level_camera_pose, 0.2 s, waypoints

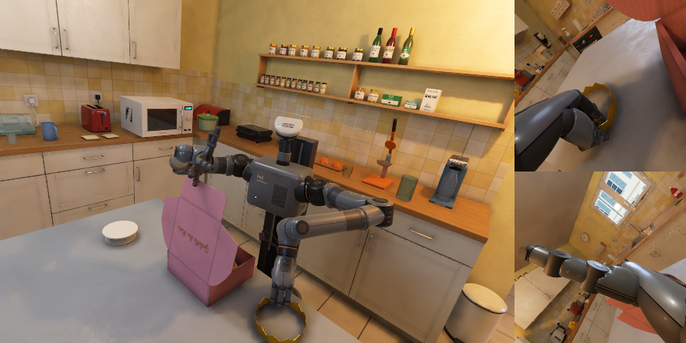R -71 281 767, 81 -4 -58, -58 -7 -81, 96, tips 122 4 50, 28 100 124, 6 153 101, -21 138 105. L 144 659 666, 1 100 0, 9 0 100, 1, tips 17 -39 124, 24 -57 125, 6 -54 124, -13 -54 121. Base. Camera 677, 4 34 94, 99 -13 0
R482570442581496442442493419096t500500500i500500500m500500500r500500500 L536665417501600500509500600001t500500500i500500500m500500500r500500500 B500500500

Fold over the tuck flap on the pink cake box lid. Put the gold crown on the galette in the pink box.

R484573447581494442442494419096i501500500r500501499 L536664416501600500509500600000t501490497i499507497m500501500r500501500
